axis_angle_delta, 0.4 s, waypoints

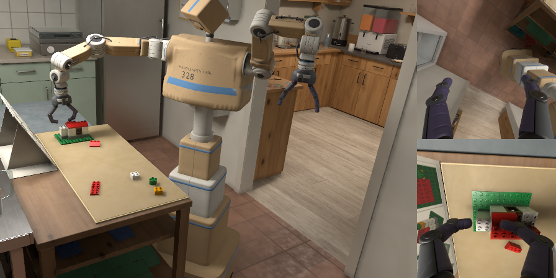R 367 -594 91, -2 1 -100, -83 56 2, 46, tips 0 -32 130, 0 30 130. L 301 501 382, 0 0 -100, 0 -100 0, 126, tips 0 75 146, 0 -74 147. Base. Camera 1838 671 831, -87 -30 -38, -36 93 9

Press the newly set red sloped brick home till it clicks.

right position: -0.2 3.9 1.7; rotation: -0.13 -0.12 -0.98 3.8; gripper: 4.9; thumb: 0.0 0.0 0.0; index: 0.0 0.3 0.2
left position: -0.1 -0.1 0.1; rotation: 0.99 -0.04 0.10 0.1
base: 0.0 0.0 0.0
